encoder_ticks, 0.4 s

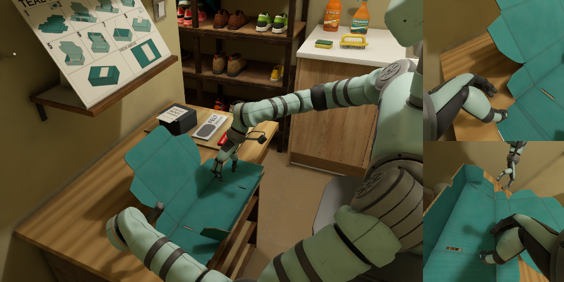R joints 48 41 -50 98 83 -71 14, 476 -84 59, -3 -4 -100, 50 87 -4, 40, tips 13 13 104, 18 66 105, 3 66 105. L joints 37 32 -10 72 85 -92 40, 554 240 44, -30 -41 -86, -95 16 26, 40, tips 13 -13 105, 18 -65 105, 4 -66 106. Torso joints 316. Base. Camera 118 688 767, 39 -73 -56, -90 -44 -4
2596,2519,1480,3167,2996,1238,2213,40,13,13,104,18,66,105,3,66,105,2472,2413,1930,2868,3016,1004,2500,40,13,-13,105,18,-65,105,4,-66,106,316,0,0,2048

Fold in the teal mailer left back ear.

2602,2412,1469,3027,3106,1248,1897,40,12,14,104,17,66,105,4,66,105,2506,2395,1975,2747,3093,1022,2472,40,14,-14,105,18,-65,105,4,-66,106,316,0,0,2048
